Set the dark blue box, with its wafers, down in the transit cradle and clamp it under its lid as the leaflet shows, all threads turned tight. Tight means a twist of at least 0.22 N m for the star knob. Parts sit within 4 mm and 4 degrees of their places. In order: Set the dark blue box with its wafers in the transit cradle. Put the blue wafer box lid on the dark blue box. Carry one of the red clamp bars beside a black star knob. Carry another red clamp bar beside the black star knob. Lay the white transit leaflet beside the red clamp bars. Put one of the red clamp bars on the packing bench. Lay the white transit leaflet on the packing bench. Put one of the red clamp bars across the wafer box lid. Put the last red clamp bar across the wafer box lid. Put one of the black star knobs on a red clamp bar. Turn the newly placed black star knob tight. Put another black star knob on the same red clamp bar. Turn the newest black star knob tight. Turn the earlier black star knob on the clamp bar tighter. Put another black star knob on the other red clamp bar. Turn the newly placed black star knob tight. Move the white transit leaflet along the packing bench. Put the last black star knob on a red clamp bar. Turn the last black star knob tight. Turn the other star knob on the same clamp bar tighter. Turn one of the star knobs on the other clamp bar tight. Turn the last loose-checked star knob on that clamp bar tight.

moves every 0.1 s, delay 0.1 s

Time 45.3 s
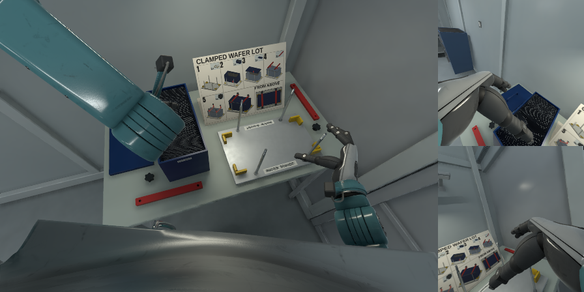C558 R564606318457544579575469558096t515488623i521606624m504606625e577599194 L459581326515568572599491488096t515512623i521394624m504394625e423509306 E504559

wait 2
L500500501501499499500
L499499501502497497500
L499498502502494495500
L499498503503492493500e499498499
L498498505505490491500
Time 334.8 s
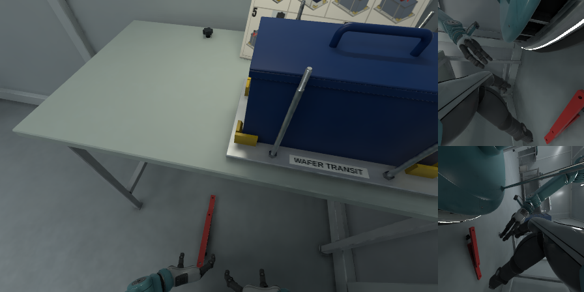C555 R522687253481578560402486488096t515488623i521604625m504606625e597598207 L479704265517575564402514511096t515512623i521394624m504394625e426607212 E500555

R500478500e500480497 L500478501e500480498
R500475501e502478496 L500475501e498478496
R500474500e503478496 L500473500e496478495
R500475500e502478497 L500475500e497478496
R500478500e501479498 L500478501e501479498
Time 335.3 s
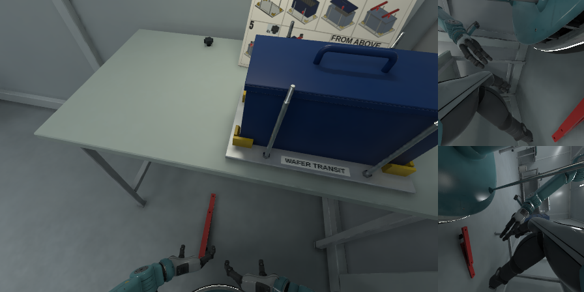C555 R522686259481578560402486488096t515488623i521604625m504606625e597600211 L479703272517575564402514511096t515512623i521394624m504394625e425609217 E500555

R500479500e500480498 L500479500e503479499
R500477500e500479498 L500477500e501478498
R499478500e499479498 L500479499e503478499
R500479500e499479499 L500479499e503479499
R500478500e500479499 L500478500501500500500e502478499
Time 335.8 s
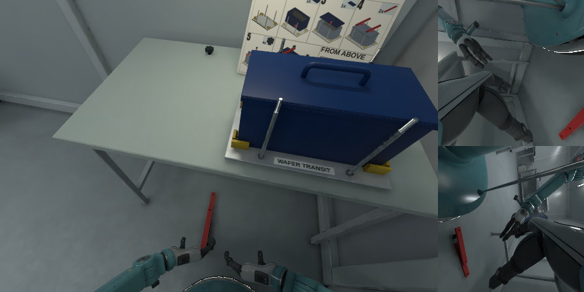C555 R521687267481577560402486488096t515488623i521604625m504606625e597600217 L479704279517575564402514511096t515512623i521394624m504394625e426609223 E500555

R501479500e500479499 L500479500e503478499
R500479500e500479499 L500478501e502479499
R499479500e499480499 L501478501e502479499
R500479500e499479498 L500479499e503479499
R500478500e500479498 L500478499e503478499
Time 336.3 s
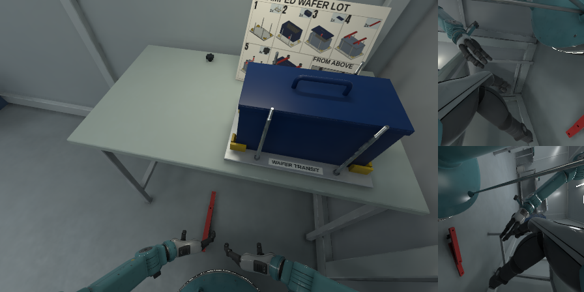C555 R522687273481578560402486488096t515488623i521604625m504606625e597601223 L479704286517574565402513511096t515512623i521394624m504394625e427609229 E500555

R500479499e500478499 L500479500e503478500
R500480500e499479499 L500480500e504478501
R500479500e500479499 L500479500e503478499
R500478500e500479499 L500479500e503478499
R500480500e499479499 L500480500e504479500
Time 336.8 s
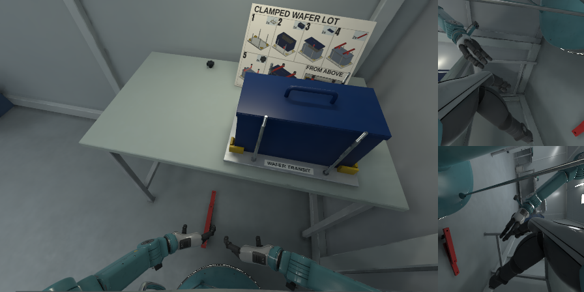C555 R521688278481578560402486488096t515488623i521604625m504606625e597601228 L479705291517574565402513511096t515512623i521394624m504394625e428609234 E500555

R500479500e499479499 L500479500e503478500
R500478500e500478499 L500478500499500500500e502478499
R501480500e499479499 L500479500e505478500
R500480500e498479499 L500480499e506478501
R500478500e499478499 L500479500e504477501
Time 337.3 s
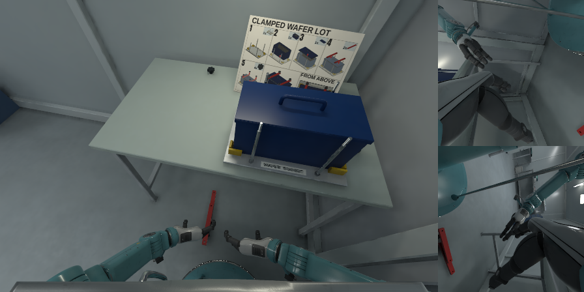C555 R521688283481578560402486488096t515488623i521604625m504606625e596602232 L479705296517575564402514511096t515512623i521394624m504394625e430609239 E500555

R500478499e499478499 L500479500e504477501
R500479499e499478499 L500479500e505478501
R500479500e499478499 L500478500e503478499
R500479500e499479499 L500479499e504478501
R500479499e499479499 L500480499e505477501
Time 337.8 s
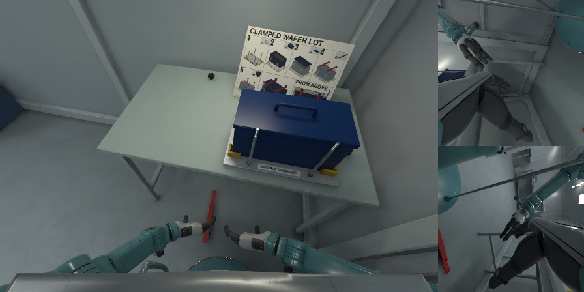C555 R521689287481578560402486488096t515488623i521604625m504606625e596602236 L479706300517575564402514511096t515512623i521394624m504394625e432609244 E500555

R500479499499500500500e499479499 L500479500e505478501
R500481500e498479500 L500480500e508477504
R499484500e495480500 L500484499e519475513
R499487500e494484500 L500487499e529474523
R500491499e497489499 L501490499499500500500e518483514
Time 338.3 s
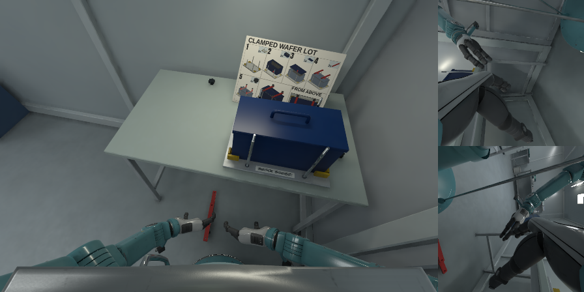C555 R521690291481578560402486488096t515488623i521604625m504606625e594603239 L479707304518575564402514511096t515512623i521394624m504394625e440607253 E500555

R501495499e500495499 Le503494502
hold
L500500501
Le498500499
hold
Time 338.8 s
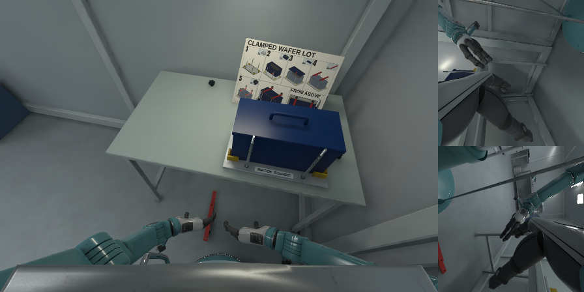C555 R521691291481578560402486488096t515488623i521604625m504606625e594603239 L479708304517575564402514511096t515512623i521394624m504394625e440607253 E500555

L500499500
hold
hold
hold
E498498
E482483
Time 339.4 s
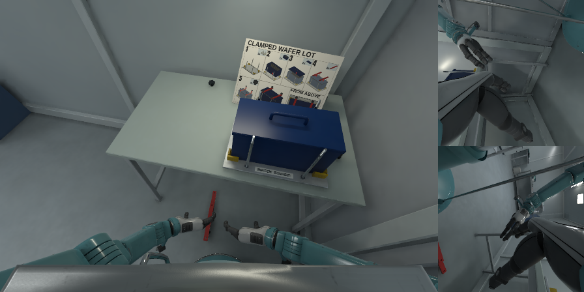C555 R521691291481578560402486488096t515488623i521604625m504606625e594603240 L479708304517575564402514511096t515512623i521394624m504394625e440607252 E500555

R500500500 E459459
E441442
E444444
hold
hold
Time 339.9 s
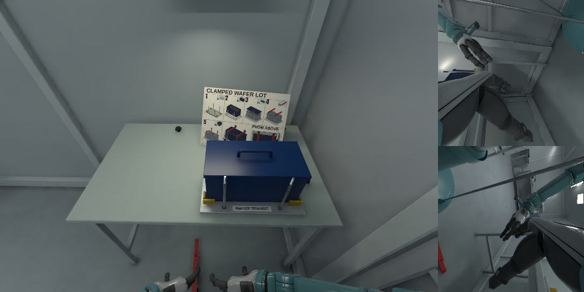C542 R507695291469578554407486466096t515488623i521604625m504606625e589607257 L463712294503575566402514488096t515512623i521394624m504394625e436612235 E487542

hold
hold
hold
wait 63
Rt500503501i500496501m500496500 L498495501t500490501i500504501m500505500
Rt500509501i500490501m500490500 L496487502500499499500t500484501i500510501m500511500e477506465
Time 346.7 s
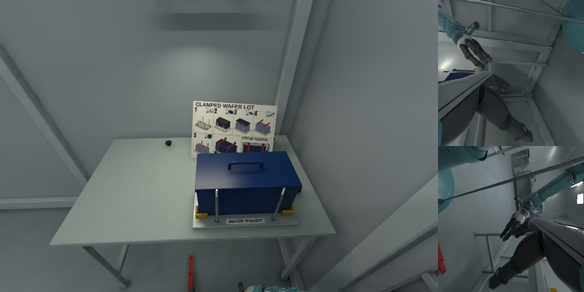C540 R505696291467578553408486463096t515488623i521604625m504606625e588608260 L460713292500575566402514485096t515512623i521394624m504394625e436613233 E485540

Rt500511501i500490500m500488500 L494481501501498499500t500483501i500512501m500513500e474504463
Rt500512500i500493499m500488500 L489475503501495497500t500485500i500512500m500513500
Rt500511500i500493499m500488500 L486469504501493495500t500493500i500512500m500512500
Rt500511500i500489500m500488500 L483464505502489492500t500494500i500512500m500512500
Rt500511500i500488500m500489500 L482463506503486490500i500501500m500501500
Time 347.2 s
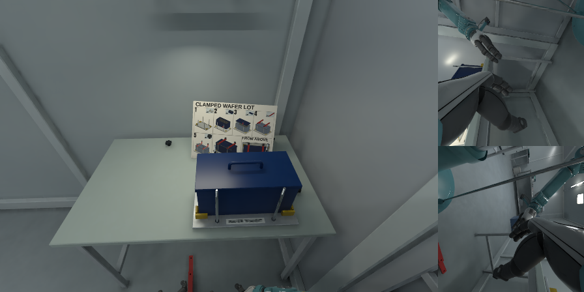C540 R505696291467578553408486463069t515504624i521589625m504588625e588608260 L455700294498575566405519477063t515491624i521413625m504413625e419613212 E485540

Rt500505500i500499500m500499500 L480460507504484490500t500491500i500502500m500501500
R499500501t500499500i501500500m500499500 L479456509504483490500t500497500i500503500m500503500
R495495503497502502500t500503500i501498500m500498500 L477453509503483489500t500496500i500506500m500504500
R490490506494505505500t500505500i500494500 L476452509503484489500t500502500i500501500m500501500
R488488508492507507500t500501500i500499500m500499500 L476450509503484490500i500501500m500502500
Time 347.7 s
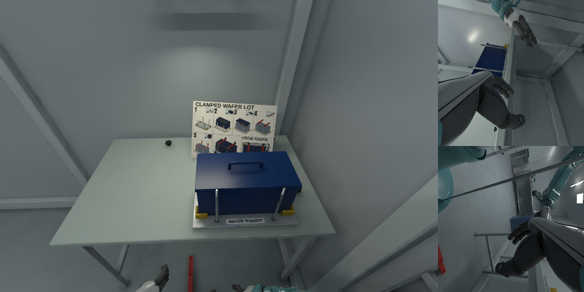C540 R504695291466579552408484464057t515511625i521583626m504582625e588608260 L445680297493573568418535454052t515485624i521419625m504418625e413609200 E485540

R486487509492507508500t500502500i500498500m500499500 L476450510503484491500
R484484511491508509500i500500499m500499500 L476449510504485491500
R481481512489509510500t500501500i500499500 L475450510504485491500
R480480512488510511500 L476450509503485490500
R480480513488510511500 L476450509503485491500
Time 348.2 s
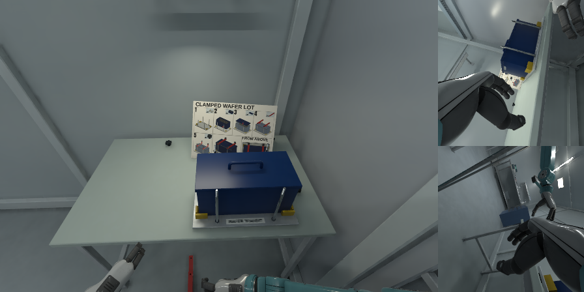C540 R496688296461581544408466481050t515514625i521579625m504580625e586608263 L432654301486571569441550437052t515487624i521419626m504420625e408604189 E485540

R480481513488510511500 L476450509503485491500
R480481513488510511500 L476449510503485491500
R480481512488510511500 L477449510503485491500
R480480513488510510500 L477450509503485491500
R481481512488510510500 L477451509503484490500e500503508
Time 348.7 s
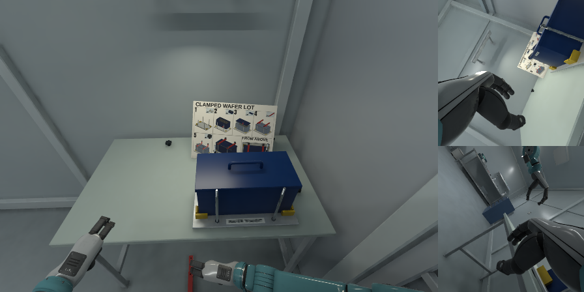C540 R485677302452581533416447508050t515514625i521579626m504580625e582609264 L419627306480571568470561427052t515487624i521419626m504420625e406602185 E485540

R481481513488511511500 L478453509503483490500e502506513
R482480512488511511500 L479455509503483490500e507510517
R482479512488510511500 L481458508502484490500e510512522
R484478513488510511500 L483462507502484490500e512513526
R486477514488510511500 L484466507503484490500
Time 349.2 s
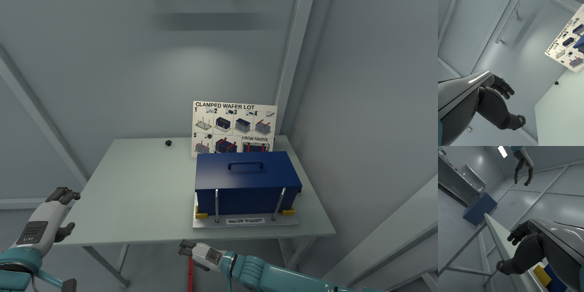C540 R473666309441577524433437539050t515514625i521579626m504579625e575612261 L407601311473573563507567426052t515487624i521419626m504420625e409607196 E485540

R490474514489510510500 L486470507503485492500
R494470514490509508500 L488474506502487493500
R500462517494505502500 L492484504501491495500
R505454519499501497500 L496494502501494496500
R510450520502500494500
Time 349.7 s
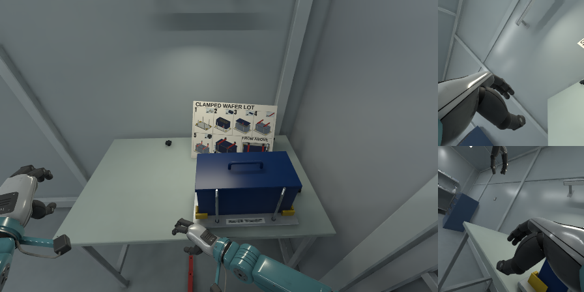C540 R470649317436574520446438557050t515514625i521579626m504579625e575613258 L400588313470574560532567433052t515487624i521419626m504420625e415611209 E485540

R514450520502500493500
R516450519501499494500
R516450519500499495500
R517451519501499495500
R517451518501499494500
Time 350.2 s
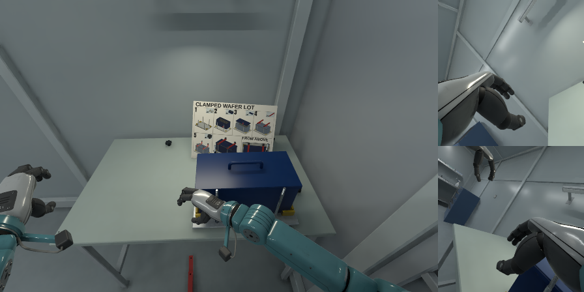C540 R478622327444580521439443556050t515514625i521579626m504579625e581608268 L400588313469574560534567434052t515487624i521419626m504420625e416611209 E485540

R517451518501499494500
R517451519501500495500
R517451519501500495500
R517451519500499494500
R517451519501499494500
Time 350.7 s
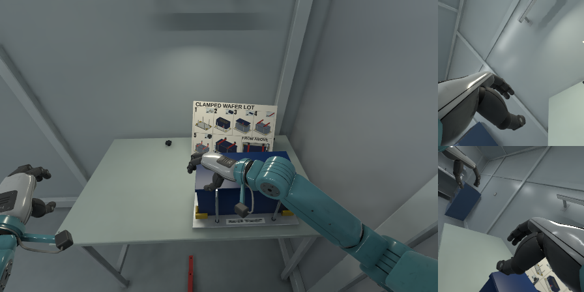C540 R487597337452585522433449554050t515514625i521579626m504579625e585597286 L400588313469574560534567434052t515487624i521419626m504420625e416611209 E485540

R517452518501499495500
R515459515501499496500
R512467513500500496500
R510472511500500496500
R509473510500500497500
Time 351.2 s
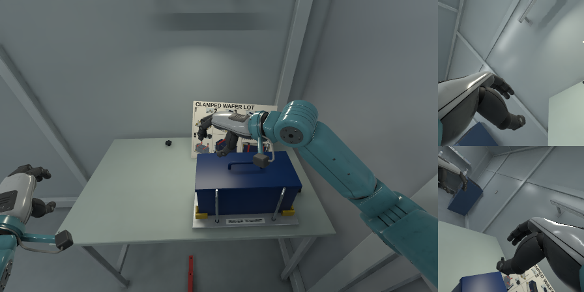C540 R495575346460589522428454553050t515514625i521579626m504579625e586584299 L400588313469574560534567434052t515487624i521419626m504420625e416611209 E485540

R506482507
hold
hold
hold
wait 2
B501498505
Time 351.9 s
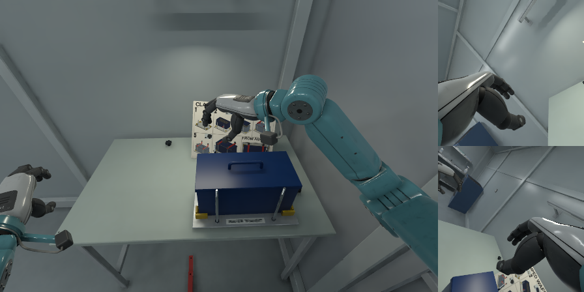C540 R497569348461589522427456553050t515514625i521579626m504579625e586581301 L400588313469574560534567434052t515487624i521419626m504420625e416611209 E485540

B504492515
B507485527
B510478538
B512472549
B515468558
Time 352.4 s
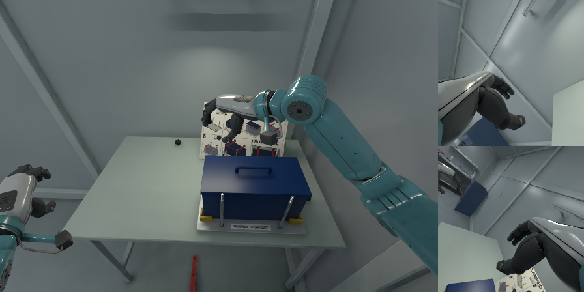C540 R497569348462590522427456553050t515514625i521579626m504579625e586581301 L400588313470574560534567434052t515487624i521419626m504420625e416611209 E485540

B517464564
B519461570
B520459574
B521458576
B521458576
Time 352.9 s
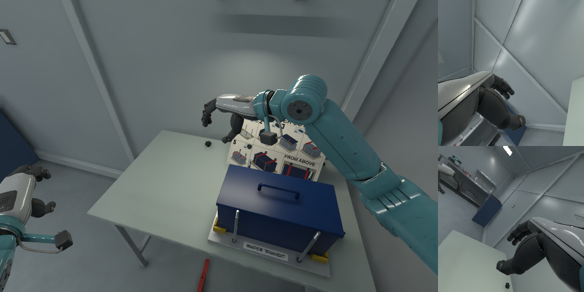C540 R497569348461590522427456553050t515514625i521579626m504579625e586581301 L400588313470574560534567434052t515487624i521419626m504420625e415611209 E485540

R500500500 B520459575
B519461572
B518464566
B516467559
B513472551
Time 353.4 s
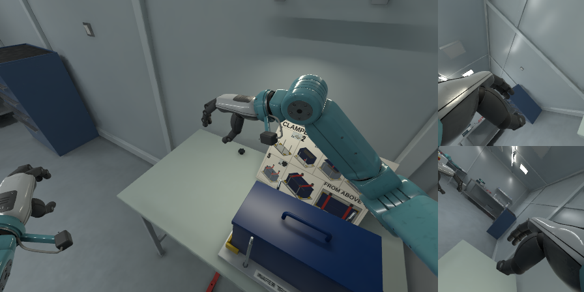C540 R497569348461590522427456553050t515514625i521579626m504579625e586581301 L400588313470574560534567434052t515487624i521419626m504420625e415611209 E485540

B510477541
B507483530
B504490519
B502496508
hold
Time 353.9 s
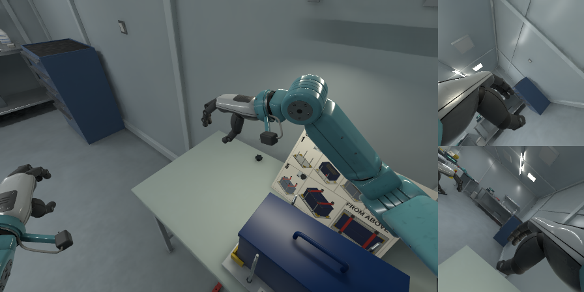C540 R497569348461590522427456553050t515514625i521579626m504579625e586581301 L400588313469574560534567434052t515487624i521419626m504420625e415611209 E485540

hold
hold
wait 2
E497500
E481501
E452502
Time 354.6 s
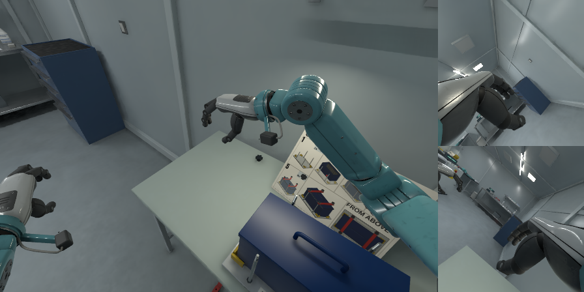C540 R497569348461589522427456552050t515514625i521579626m504579625e586581301 L400588313469574560534567434052t515487624i521419626m504420625e416611209 E485540

E420504
E398506
E393506
E409505
E441503
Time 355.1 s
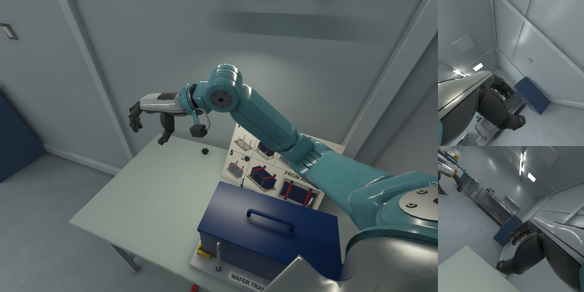C541 R444569334455589503412456515050t515514625i521579626m504579625e544580332 L372588260446574540560567456052t515487624i521419626m504420625e432611173 E459541

hold
hold
hold
hold
hold
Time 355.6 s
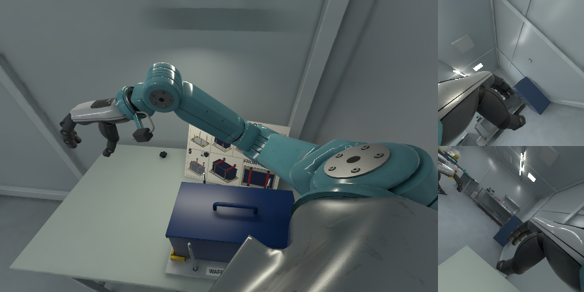C542 R428569324456589496410456501050t515514625i521579626m504579625e528580337 L369588240441574531566567465052t515487624i521419626m504420625e441611164 E450542

hold
R508502506498504499500
R517504512496509498500
R521505515495511498500
R521504515495511498500
R521505515495512497500
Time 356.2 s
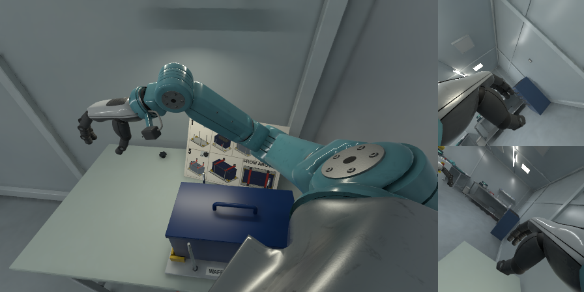C542 R435570329457590496410458515050t515514625i521579626m504579625e533580338 L369587240441574531566567465052t515487624i521419626m504420625e441611164 E450542

R523506517495513497500
R527507519494515497500
R530507522493516497500
R531507523492517496500
R531507523493517496500
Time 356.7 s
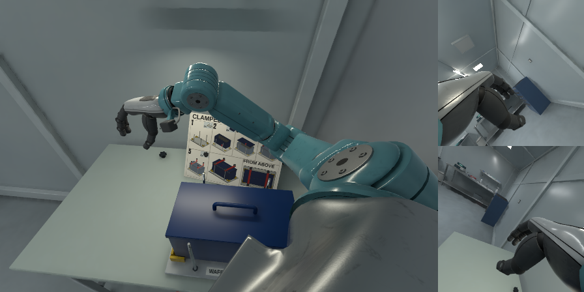C542 R451574341462592497417467545050t515514625i521579626m504579625e549580338 L369588240441574531566567465052t515487624i521419626m504420625e441611164 E450542

R531508522493517496500
R531508522493517496500
R532507523493517496500
R532507523493517496500
R531508523492517496500
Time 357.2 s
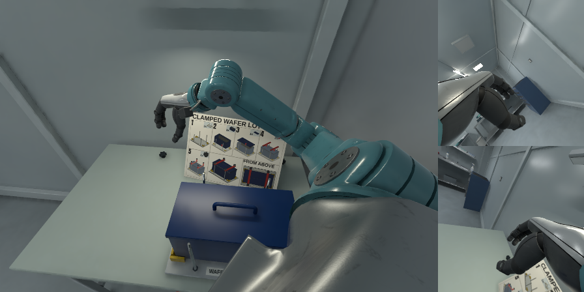C542 R467578353467594495434480572050t515514625i521579626m504579625e562576336 L369588240441574531566567465052t515487624i521419626m504420625e441611164 E450542

R531508523492517496500
R531508523493517496500
R531508523493517496500
R532508523493517496500e510500494
R532507523493517496500e509500495
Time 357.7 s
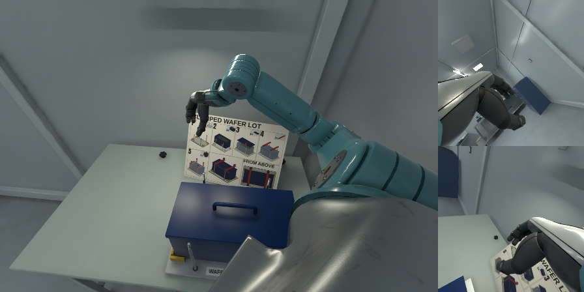C542 R482582364471595492456494590050t515514625i521579626m504579625e569574334 L369588240441574531566567465052t515487624i521419626m504420625e441611164 E450542

R531508523493518496500
R531508523493517496500
R531507522493517496500
R530507522493517496500
R529508522493517496500
